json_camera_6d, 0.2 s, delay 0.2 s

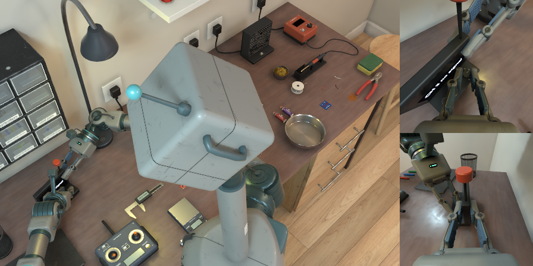R -454 133 1498, -54 82 -18, -82 -47 33, 16. L -445 194 1503, -3 -16 99, 100 -4 3, 17. Base. Camera 1371, 1 -60 -80
{"right": {"position": [-0.454, 0.133, 1.498], "rotation": [-0.181, -0.328, -0.927, -0.821, -0.469, 0.326], "gripper": 0.016}, "left": {"position": [-0.445, 0.194, 1.503], "rotation": [-0.034, -0.986, -0.163, 0.999, -0.039, 0.029], "gripper": 0.017}, "base": [0.000, 0.000, 0.000]}

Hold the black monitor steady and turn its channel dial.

{"right": {"position": [-0.454, 0.132, 1.499], "rotation": [-0.178, -0.322, -0.930, -0.823, -0.470, 0.320], "gripper": 0.010}, "left": {"position": [-0.446, 0.195, 1.503], "rotation": [0.003, -0.987, -0.161, 1.000, 0.001, 0.009], "gripper": 0.012}, "base": [0.000, 0.000, 0.000]}
